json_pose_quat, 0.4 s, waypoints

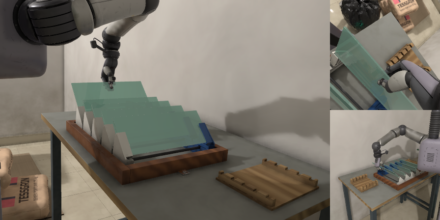R 419 -15 948, -29 -63 -72, 25 68 -69, 0, tips 13 34 103, 20 45 106, 5 44 105, -8 37 47. Base. Camera -372 -753 1113, 83 51 -22, 54 -84 7
{"arm": {"position": [0.419, -0.015, 0.948], "rotation": [0.089, -0.175, -0.911, 0.363], "gripper": 0.000, "thumb": [0.013, 0.034, 0.103], "index": [0.020, 0.045, 0.106], "middle": [0.005, 0.044, 0.105], "ring": [-0.008, 0.037, 0.047]}, "base": [0.000, 0.000, 0.000]}

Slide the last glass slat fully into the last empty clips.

{"arm": {"position": [0.420, -0.020, 0.946], "rotation": [0.101, -0.179, -0.910, 0.360], "thumb": [0.020, 0.077, 0.069], "index": [0.012, 0.017, 0.087], "middle": [0.003, 0.021, 0.087]}}
